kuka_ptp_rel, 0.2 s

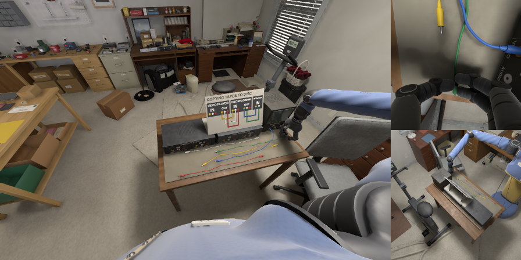R joints 92 80 -120 85 -63 -5 90, 583 -834 33, 1 -12 -99, 99 10 0, 1, tips 0 -14 159, 15 7 159, -15 13 162. Torso joints 778. Base. Camera 132 -29 811, 65 -15 -75, -23 -97 -1

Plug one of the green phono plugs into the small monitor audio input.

PTP_REL {A1 0.94, A2 1.89, A3 0.75, A4 1.98, A5 0.25, A6 -0.86, A7 -11.19}
GRIP(0.0)
SET_thumb({thumb_x 0.0, thumb_y -2.2, thumb_z 2.3})
SET_index({index_x 0.0, index_y 2.0, index_z 2.0})
SET_middle({middle_x 0.0, middle_y 1.6, middle_z 2.6})
